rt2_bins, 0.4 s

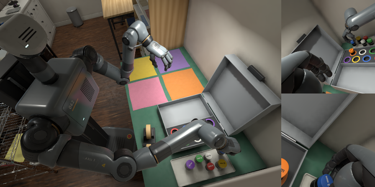R 775 -90 842, 2 -9 -100, 99 13 0, 25, tips 17 25 123, 25 66 125, 6 66 125, -13 41 57. L 462 257 1059, 16 -7 -98, -89 42 -17, 48, tips 16 -15 123, 26 -79 125, 6 -80 125, -15 -79 121. Base. Camera 495 -309 1599, -18 57 -80, 98 13 -13

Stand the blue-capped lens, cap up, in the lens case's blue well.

0 122 132 166 128 128 128 228 128 128 128 128 128 128 128 128 128 128 128 128 128 128 128 128 128 128 126 128 128 128 128 128 128 128 128 128 128 128 128 128 128 128
